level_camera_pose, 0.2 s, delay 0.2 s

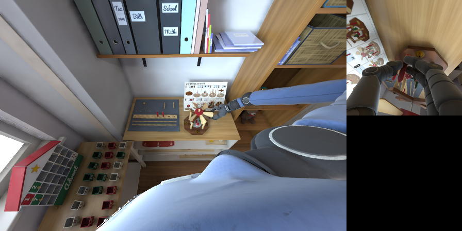R 347 860 646, -44 86 27, -12 24 -96, 3, tips 0 -14 176, 15 8 177, -15 14 178. Base. Head -23 53. Camera 975, 0 80 60, 100 1 0
R587715411456586527488524404003t500500500i500500500m500500500 B500500500 E500500

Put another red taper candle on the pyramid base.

R584719400457583535473525407000t500504499i500499500m500494498 E501500
